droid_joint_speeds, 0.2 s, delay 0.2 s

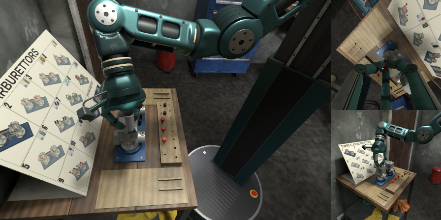R joints 36 37 65 41 -109 85, 508 -221 153, 1 0 -100, -33 -94 0, 9, tips 0 -12 152, 12 7 152, -11 6 152. Torso joints 836. Base. Camera 657 40 520, -52 -46 -72, -72 69 8

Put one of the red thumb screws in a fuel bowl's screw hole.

[0.02, -0.33, 0.56, 0.03, 0.66, 1.15, 1.00, 0.000, 0.000, 0.000, 0.000, 0.000, 0.000, 0.000, 0.000, 0.000, 0.000, 0.000, 0.000, 0.00]
